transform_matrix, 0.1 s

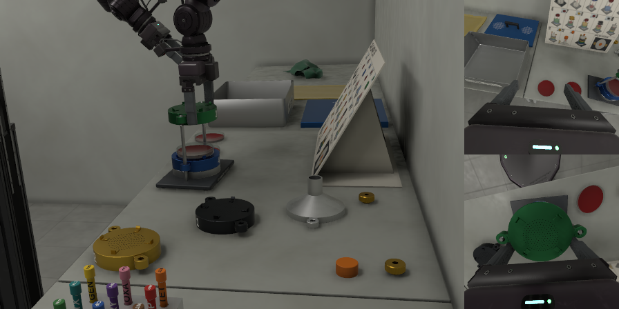R 418 -108 154, 2 0 -100, 36 93 1, 108. L 377 257 237, 70 -13 -70, -17 -98 0, 95. Base. Camera 402 -1350 438, 6 95 -30, 100 -8 -5
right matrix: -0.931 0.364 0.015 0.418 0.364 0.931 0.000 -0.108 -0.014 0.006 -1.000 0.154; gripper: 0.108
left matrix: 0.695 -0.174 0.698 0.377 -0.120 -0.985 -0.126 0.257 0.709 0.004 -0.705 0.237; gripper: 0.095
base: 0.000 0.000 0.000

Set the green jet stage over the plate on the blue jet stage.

right matrix: -0.931 0.365 0.015 0.418 0.365 0.931 0.001 -0.109 -0.014 0.006 -1.000 0.129; gripper: 0.095
left matrix: 0.695 -0.174 0.698 0.377 -0.121 -0.985 -0.126 0.257 0.709 0.003 -0.705 0.237
